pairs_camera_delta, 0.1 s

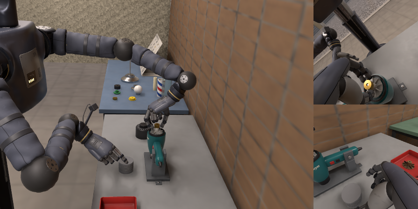R -151 196 1185, 41 55 73, 71 31 -63, 57, tips 15 -3 125, 15 96 125, 6 43 75, -10 40 66, -22 39 59. L 0 82 1260, -5 92 39, 99 -1 14, 26, tips 14 -26 123, 24 -67 125, 6 -66 125, -10 -42 58, -22 -40 53. Camera 735, 5 -92 -39

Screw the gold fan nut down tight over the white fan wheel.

R: position x=+0 y=-1 z=+0 thumb thumb_x=+0 thumb_y=+0 thumb_z=+0 index index_x=+0 index_y=+0 index_z=+0 middle middle_x=+0 middle_y=+0 middle_z=-1 ring ring_x=+0 ring_y=+0 ring_z=-1 little little_x=+0 little_y=+0 little_z=+0 | L: position x=+0 y=+0 z=+1 rotation rx=+1.2 ry=-25.3 rz=-10.7 grip=+2 thumb thumb_x=+0 thumb_y=+1 thumb_z=+0 index index_x=+0 index_y=+0 index_z=+0 middle middle_x=+1 middle_y=-1 middle_z=+1 ring ring_x=+0 ring_y=+1 ring_z=+4 little little_x=+1 little_y=+1 little_z=+4
